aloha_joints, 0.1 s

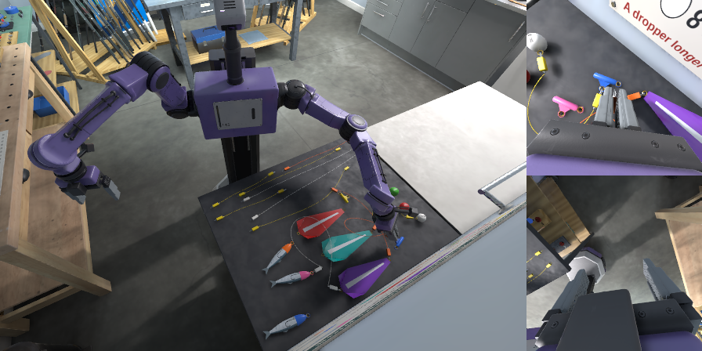R joints 151 -2 -42 81 49 -94 -14, 489 -468 273, 0 0 -100, 0 -100 0, 94. L joints 72 53 111 66 20 89 38, 669 522 58, 37 45 -82, 77 -64 -1, 11. Torso joints 685. Base. Camera 957 -20 934, -58 9 -81, 14 99 1
[1.250, 0.933, 1.936, 1.155, 0.344, 1.555, 0.669, 0.11, 2.630, -0.040, -0.728, 1.414, 0.857, -1.634, -0.237, 1.00, 0.685, 0.000, 0.000, 0.000]

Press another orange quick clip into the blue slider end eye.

[1.195, 0.907, 1.970, 1.122, 0.337, 1.485, 0.683, 0.00, 2.630, -0.039, -0.728, 1.412, 0.857, -1.636, -0.236, 1.00, 0.685, 0.000, 0.000, 0.000]
